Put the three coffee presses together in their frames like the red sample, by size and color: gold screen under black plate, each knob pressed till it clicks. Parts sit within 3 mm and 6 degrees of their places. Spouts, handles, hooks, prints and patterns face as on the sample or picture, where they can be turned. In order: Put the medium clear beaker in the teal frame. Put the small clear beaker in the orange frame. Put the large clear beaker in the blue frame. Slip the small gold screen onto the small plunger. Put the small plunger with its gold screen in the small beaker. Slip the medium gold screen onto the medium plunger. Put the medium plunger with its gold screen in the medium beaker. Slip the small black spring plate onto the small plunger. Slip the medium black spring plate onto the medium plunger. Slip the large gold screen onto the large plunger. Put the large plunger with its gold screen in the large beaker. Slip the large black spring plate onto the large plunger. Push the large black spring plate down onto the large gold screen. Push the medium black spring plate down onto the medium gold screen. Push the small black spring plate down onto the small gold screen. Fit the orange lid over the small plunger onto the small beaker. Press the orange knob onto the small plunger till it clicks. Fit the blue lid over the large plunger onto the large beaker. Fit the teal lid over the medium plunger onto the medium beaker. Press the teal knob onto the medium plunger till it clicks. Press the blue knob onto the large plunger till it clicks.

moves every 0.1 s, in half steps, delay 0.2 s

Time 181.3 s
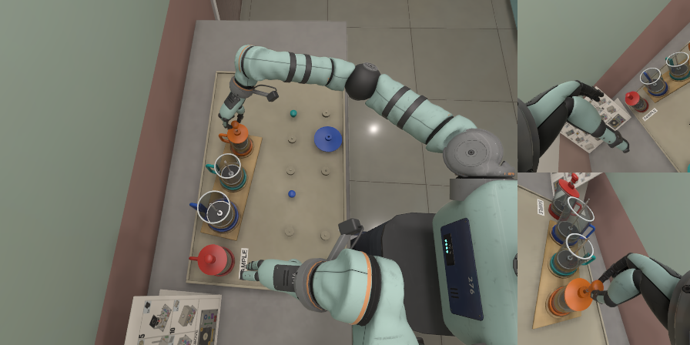C571 R470694354500600500419500442009t513525604i514553605m506538553e557669368 L499634252500600500600500493081t513510603i518411604m503410605e547600179

R502506498
R504504497
R504504497
hold
hold
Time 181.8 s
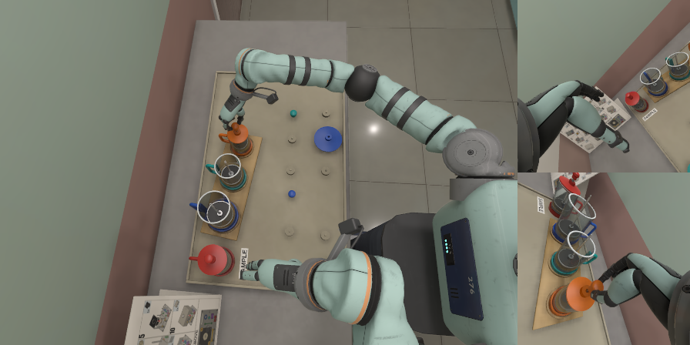C571 R469696354500600500419500442009t513524604i514553605m506538553e557670368 L499634252500600500600500493081t513510603i518411604m503410605e547600179

R502498498t503519493i503481493
R502502498t504531486i505471485m500500501
R502506498t505537480i506465479
R502510498
R502516500t507536480
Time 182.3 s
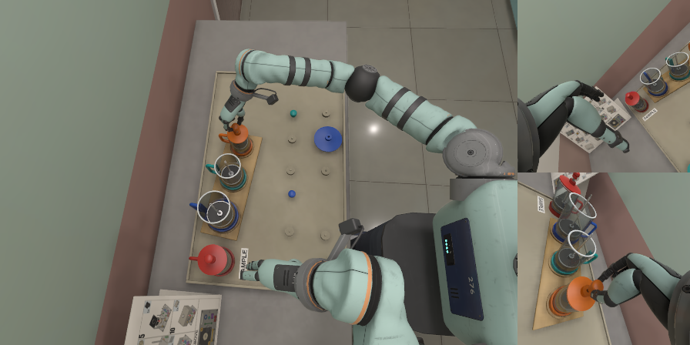C571 R469697354500600500419500442008t513525604i515553605m506538553e557671368 L499634252500600500600500493081t513510603i518411604m503410605e547600179

R500522502i507465479m500500499
R498528502
R498530502t505536481
R498530502
hold
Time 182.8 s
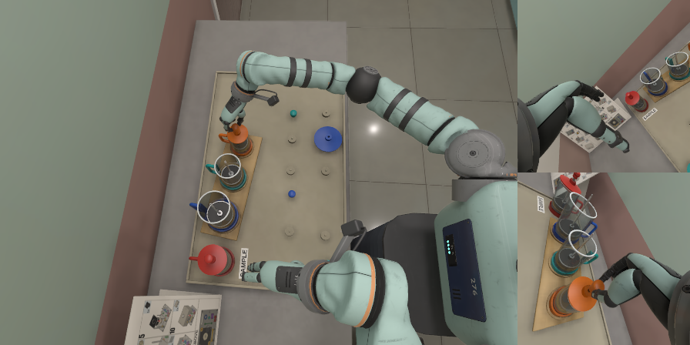C571 R469698354499600500419499442007t512526603i513553605m506538553e557671367 L500634251500600500600500493081t513510603i518411604m503410605e547600180

hold
R499514504
R500500502t505528487i506472486
R502500502t501510497i501490497
Rt500499500i500501500
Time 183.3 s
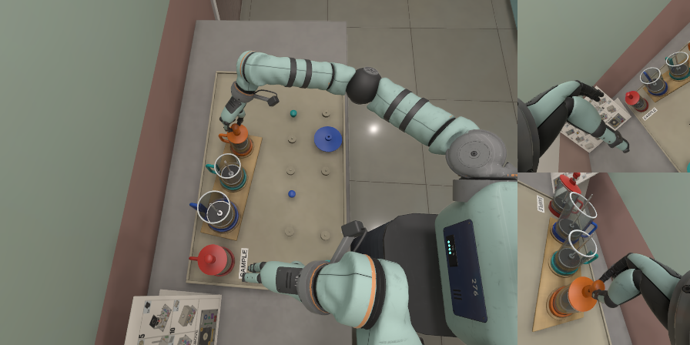C571 R469697354499600500419499442007t511526603i513553605m506538553e557671367 L500634251500600500600500493081t513510603i518411604m503410605e547601180

R504500499t500499500i500502500
Rt500499500i500502500
Rt500499500i500502500
Rt500494500i500505500m500500502
Rt501493500i500506500m500499505
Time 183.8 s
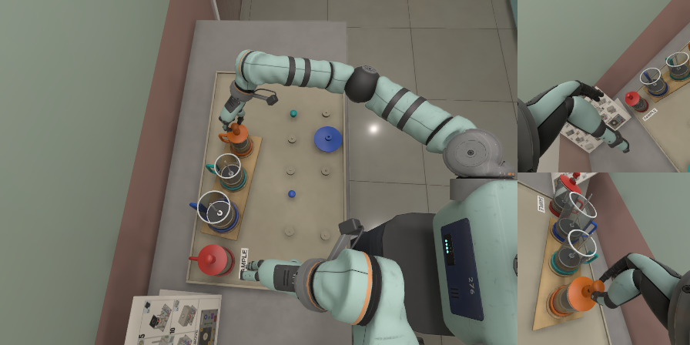C571 R469697354500600500419500442011t511523604i513556605m506538553e557671367 L499634252500600500600500493081t513510603i518411604m503410605e547600180

R504496497m500498506
Rt501498500i500501500m500499506
Rt501500501m499500505
Ri500499500
R502494498m500501502
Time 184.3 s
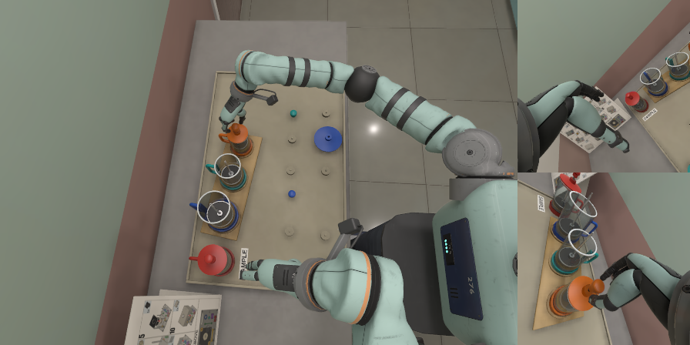C571 R469698354500600500419500442020t512517604i513562605m506536558e557671368 L499634252500600500600500493081t513510603i518411604m503410605e547600179

R502484498
R506476497m500500501
R520474499500500498500
R538478500498500498500
R565490503495500497500
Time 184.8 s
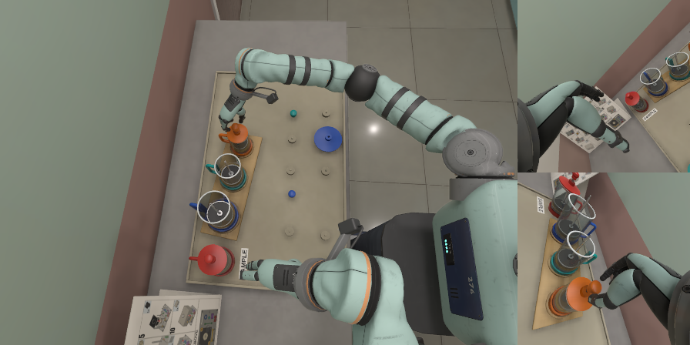C571 R469695354500600500419500442019t513517605i513561605m505537562e557670368 L499634252500600500600500493081t513510603i518411604m503410605e547600179

R588500506493500495500
R601510508491500495500
R605520507491500493500
R603526507490500491500
R600528506490500491500e592498529
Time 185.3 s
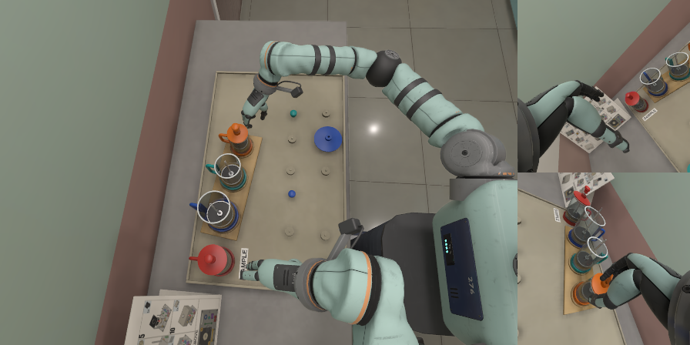C571 R488694356503600496418500442019t513517605i513561605m505536562e575670379 L499634252500600500600500493081t513510603i518411604m503410605e547600179

R598532506491498493500
R598536506490498491500
R598540506490500491500
R596546506491500493500i500501500
R592552507491498493500
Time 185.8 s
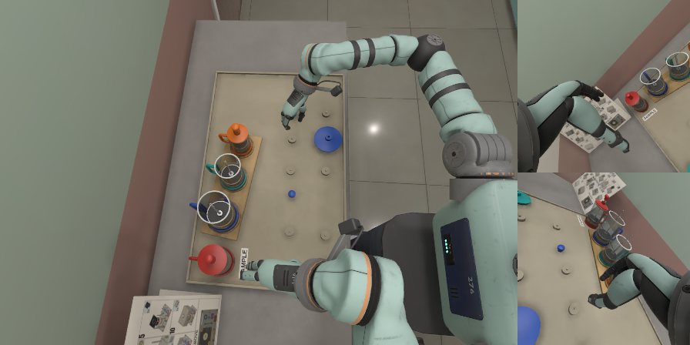C571 R516704358509599488419500442019t513517605i513561605m505536562e602667387 L499634252500600500600500493081t513510603i518411604m503410605e547601179

R584560506491498493500
R568564505493500493500
R551562504
R531548501
R514530498500500498500
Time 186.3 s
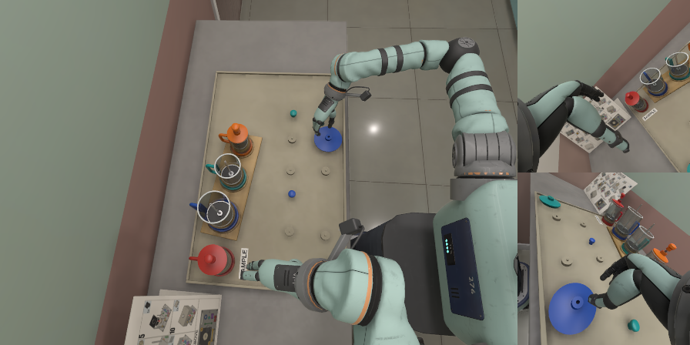C571 R539719359514597480419499442020t513517605i513562605m505536562e623673386 L499634252500600500600500493081t513510603i518411604m503410605e547601179

R504512497
hold
hold
hold
hold
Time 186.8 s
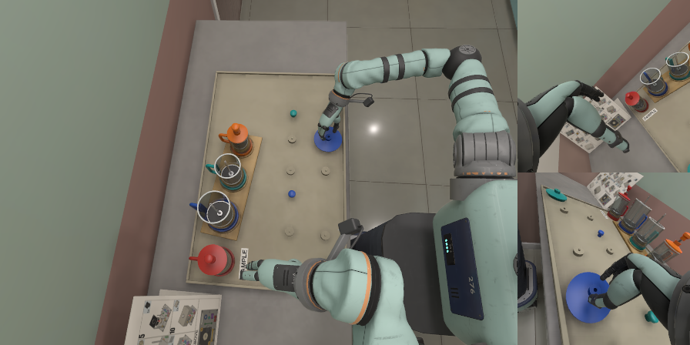C571 R543727360515597479419500442020t513517605i513562605m505536562e626677385 L499634252500600500600500493081t513510603i518411604m503410605e547601180

hold
R502498500
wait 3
R502504498t500502500i500499500
R502514498t500507499i500495500m500500499
R502516498500500502500t500502500i500499500m500501500
R502514498t500506499i500495499m500500499
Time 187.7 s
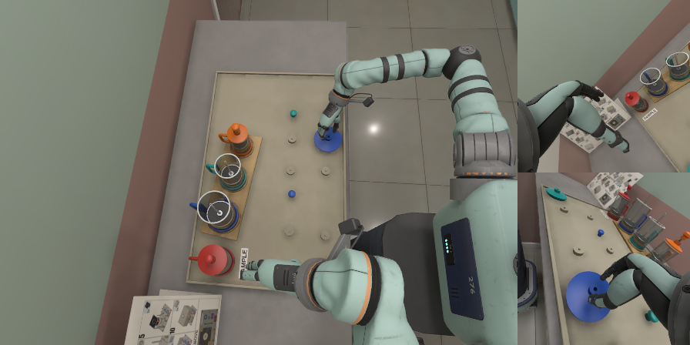C571 R543728360515597479419500442019t513517605i513562605m505536562e626678385 L499634252500600500600500493081t513510603i518411604m503410605e547601180

R502508498t500501500i500499500m500500501
R502502498t500504500i500496500
hold
Rt500503500i500496500
Rt500503500i500496500
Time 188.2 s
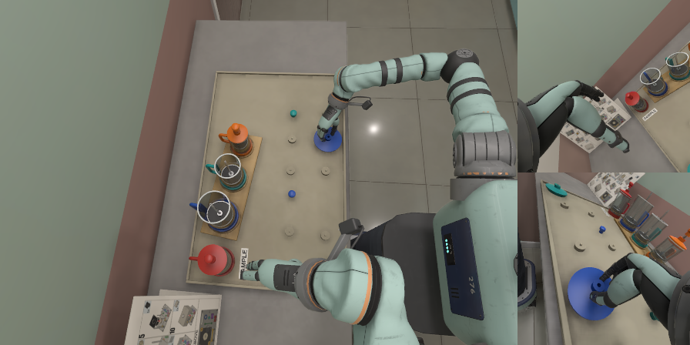C571 R543732360514597479419500442012t513523604i513558605m505536562e626680384 L499634252500600500600500493081t513510603i518411604m503410605e547601180

Rt500501500i500499500
R504490499t500506499i501495499m500500499
R504480497t500511497i501490497m500500497
R499464494i501489497
R492448491498502498500t500506499i500494499m500500497
R479434481498504498500t501504499i501495499m500500497
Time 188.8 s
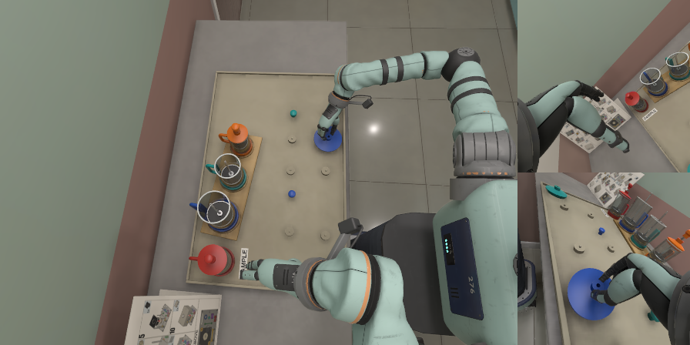C571 R543729360515597479419500442007t513526604i513555605m505536561e626679384 L499634252500600500600500493081t513510603i518411604m503410605e547601180

R463426470498506498500t501506499i501494499
R451426459498508498500t501508498i501492498m500500497e451464510
R442430455496508499500t501509497i501491497e440464508
R437436452496508499500t501510497i501490497m500500497e434466505
R435440448496508499500t502511497i502489497
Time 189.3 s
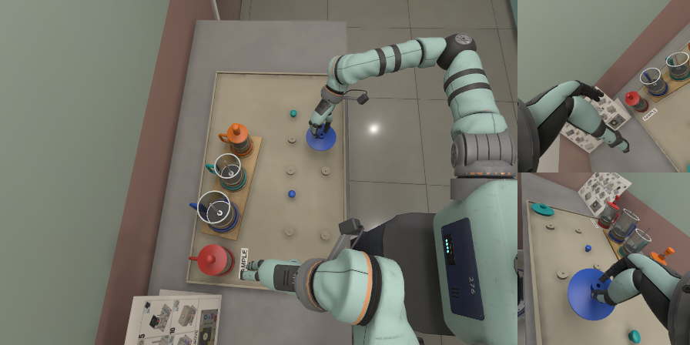C571 R533711352515596476416500446007t512526604i513555605m505536557e618669387 L499634252500600500600500493081t513510603i518411604m503410605e547601179

R432444446496510499500m500500498
R432448446496510499500m500501498
R430452445496510501500
R428454443494510501500
R427456441494510499500
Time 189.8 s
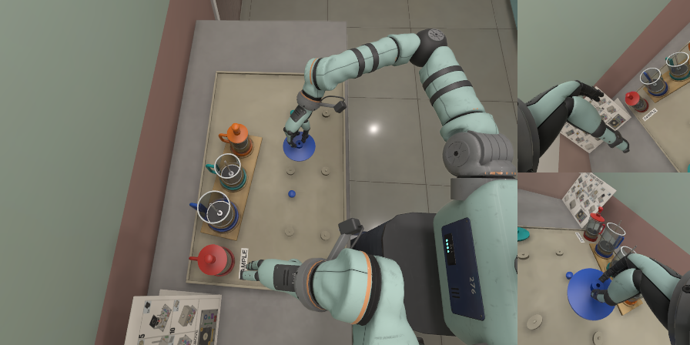C571 R514696339516595472411501453007t513526604i513554605m505537553e598663387 L499634252500600500600500493081t513510603i518411604m503410605e547600179

R427458441496510499500
R425460441496510501500
R425462439496508501500
R425466437496508501500
R425470437496510501500
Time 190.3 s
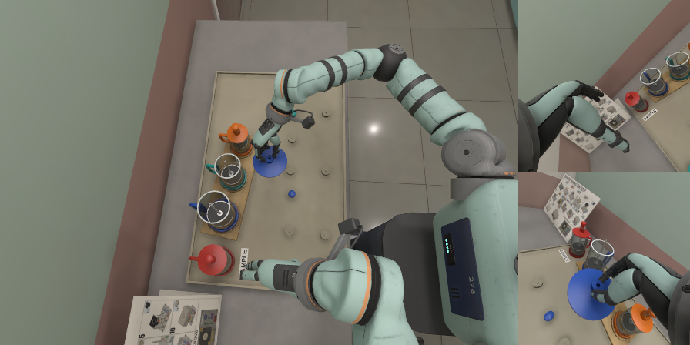C571 R493685323514593466408500462007t513526604i513554605m505537553e573666379 L499634252500600500600500493081t513510603i518411604m503410605e547600179

R423472438496510501500
R423476438496508501500
R423482438496508501500
R425488437498508500500
R432500442498506502500
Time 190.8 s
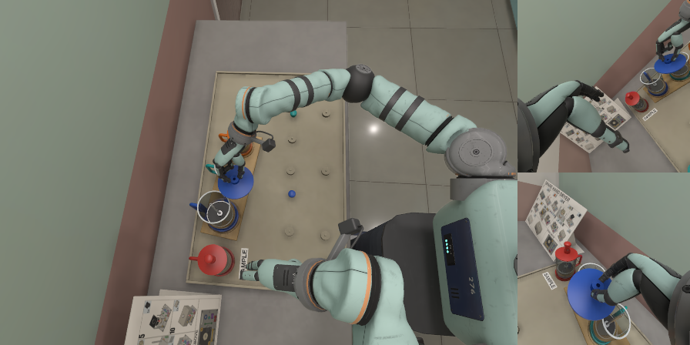C571 R470678307513591461405500469007t513526604i513554605m505537553e552664363 L499634252500600500600500493081t513510603i518411604m503410605e547600180

R446512452498504502500
R467518471
R488520486
R499514494t502509497i501491497
Rt502505499i500495499
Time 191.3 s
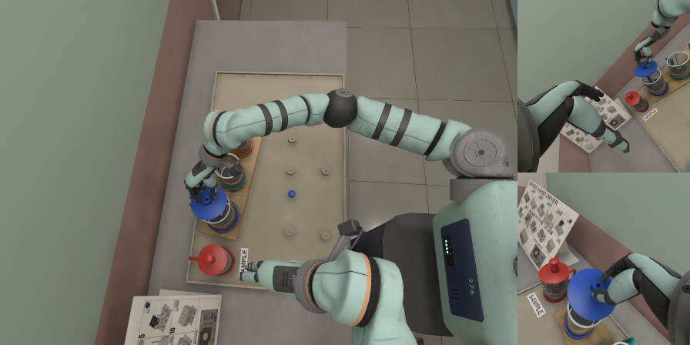C571 R455680295512590459404500473007t513526604i513554605m505537553e539662345 L499634251500600500600500493081t513510603i518411604m503410605e547600179

Rt502504499i500496499m500500501
Rt501504499m500500502
R502496498502500502500
R504498497509500505500
R506500497513500508500
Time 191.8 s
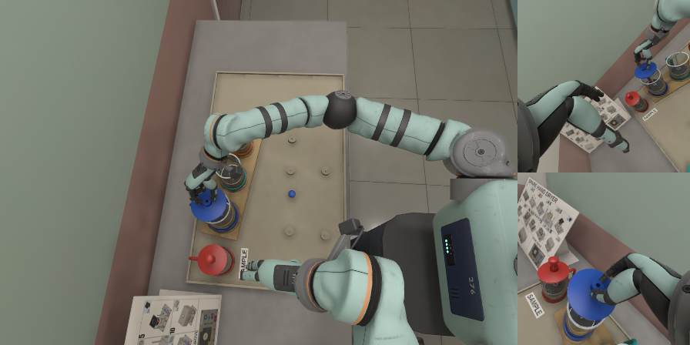C571 R455682295511591459404500473008t514526604i513555605m505537554e539663345 L499634252500600500600500493081t513510603i518411604m503410605e547600179

R504504499511500506500
R504508499507500503500
R504510499
R502510500
R504514499
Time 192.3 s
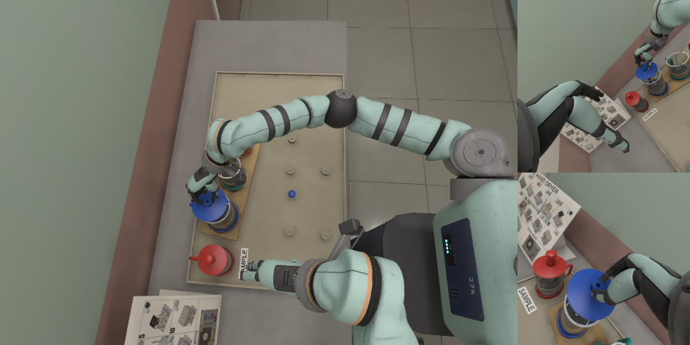C571 R455684295507594467404498473008t514526604i513555605m505537554e539663346 L499634252500600500600500493081t513510603i518411604m503410605e547600179

R504518499
R504522499
R506526499
R506522499
R504516499
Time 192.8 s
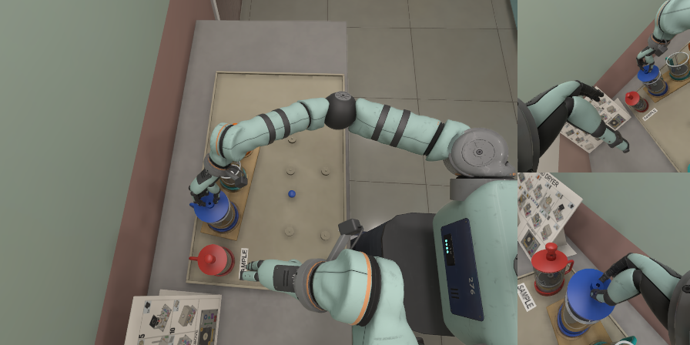C571 R455690296507594467404498473008t514526604i513555605m505537554e540666346 L499634252500600500600500493081t513510603i518411604m503410605e547600179

R502514500t499504499m500500501
R502512500
R504506499
hold
Rt500505499i501494499
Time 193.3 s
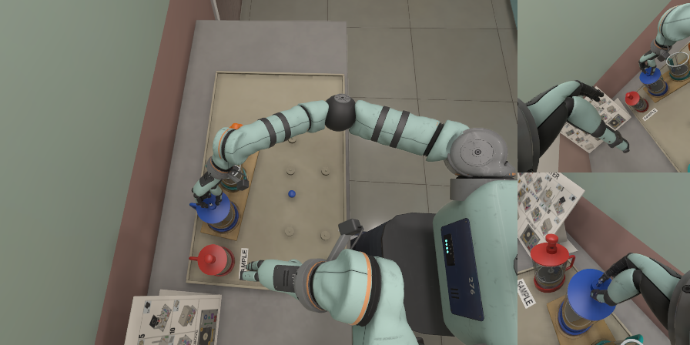C571 R456695296507594467404498473008t513525604i513555605m505537555e541669347 L499634252500600500600500493081t513510603i518411604m503410605e547600179

Rt500506498i501492498m500500499
Rt500505499i501494499
R502498498t500502500i500498500
R502496498t500499500i500501500m500500501
Rt500499500i500502500m500500501
R504494499t500498500i500503500
R504482499t500497500i500503500
R504470497t500496500i500504500
R507458495t500496500i500502500m500499503
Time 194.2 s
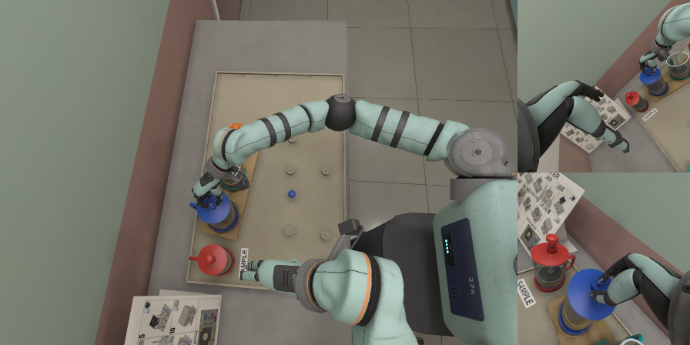C571 R456694296507594467404498473011t513524604i513557606m505537555e541669347 L499634252500600500600500493081t513510603i518411604m503410605e547600179

R517450491m500500505
R541458477500498500500t500498500m500500505
R565476465500496498500m500500504
R582494456498496498500m500500502
R591508451498494498500
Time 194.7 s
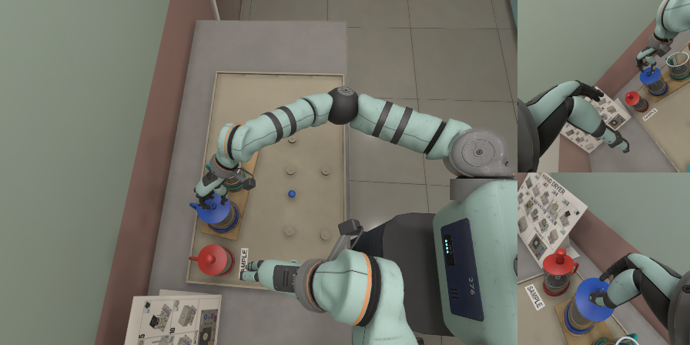C571 R462684292507594467404498472017t513519604i513560606m505537560e541665349 L499634252500600500600500493081t513510603i518411604m503410605e547600179

R593516448497494496500t500499500m500500501
R593524448495494497500i500501500
R591530449495494497500
R591532451497492496500t500499500
R589536451497492496500
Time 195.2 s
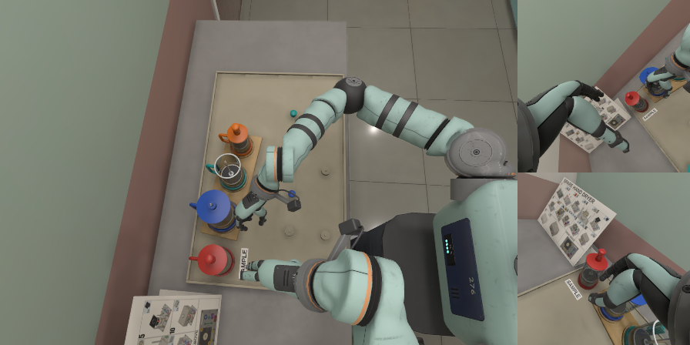C571 R486689279510593465405498468018t513519604i513560606m505537562e547668358 L499634252500600500600500493081t513510603i518411604m503410605e547600179

R589540451497494496500
R587542451495494497500e505540495
R585544452495492497500t500499500e502546488
R582548454e501546484
R580554454498494498500
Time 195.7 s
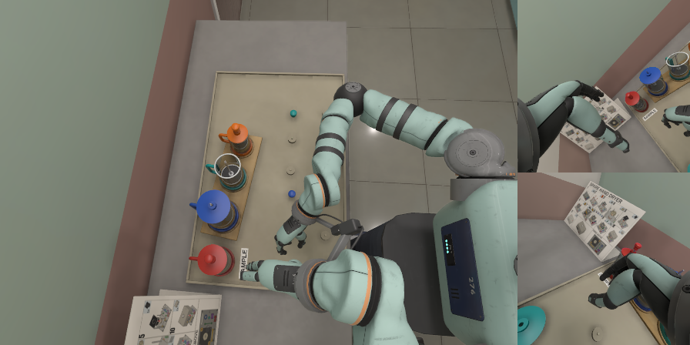C571 R510700265514592463407499462018t513518604i513561606m505537562e550675359 L499634252500600500600500493081t513510603i518411604m503410605e547600180

R578560457498494498500
R573564462500494498500
R558566468500496498500
R543566477498496498500
R526552486
